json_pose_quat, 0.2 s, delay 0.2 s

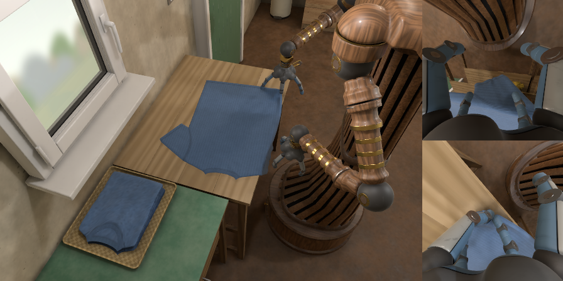R 331 -309 824, 0 0 -100, -5 100 0, 0, tips 0 -8 179, 116 0 177, 0 11 179, -116 0 177. L 197 140 781, 3 -25 -97, -65 73 -21, 163, tips 0 91 179, 91 0 179, 0 -92 179, -93 0 179. Base. Camera 214 1172 2135, 24 -59 -77, -95 -31 -6
{"right": {"position": [0.331, -0.309, 0.824], "rotation": [0.001, 0.027, -1.000, 0.000], "gripper": 0.000, "thumb": [0.000, -0.008, 0.179], "index": [0.116, 0.000, 0.177], "middle": [0.000, 0.011, 0.179], "ring": [-0.116, 0.000, 0.177]}, "left": {"position": [0.197, 0.140, 0.781], "rotation": [0.031, 0.344, -0.930, 0.125], "gripper": 0.163, "thumb": [0.000, 0.091, 0.179], "index": [0.091, 0.000, 0.179], "middle": [0.000, -0.092, 0.179], "ring": [-0.093, 0.000, 0.179]}, "base": [0.000, 0.000, 0.000]}

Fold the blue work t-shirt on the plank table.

{"right": {"thumb": [0.000, 0.026, 0.155], "middle": [0.000, -0.033, 0.142]}, "left": {"position": [0.191, 0.159, 0.754], "rotation": [0.048, 0.361, -0.909, 0.202], "gripper": 0.150, "thumb": [0.000, 0.086, 0.179], "index": [0.083, 0.000, 0.179], "middle": [0.000, -0.083, 0.179], "ring": [-0.085, 0.000, 0.179]}}
